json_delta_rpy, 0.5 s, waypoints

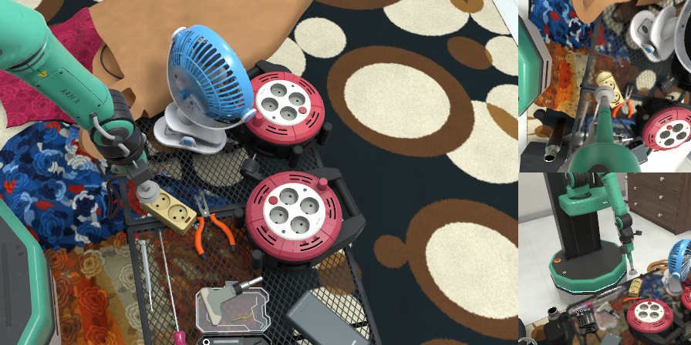R 486 74 81, 21 3 -98, 92 34 21, 40. Camera 413 -466 1123, 24 45 -86, 96 -24 14

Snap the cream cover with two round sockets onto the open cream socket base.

{"arm": {"position": {"x": -30.7, "y": -5.3, "z": 43.8}, "rotation": {"roll": 3.3, "pitch": -16.9, "yaw": -0.5}}}
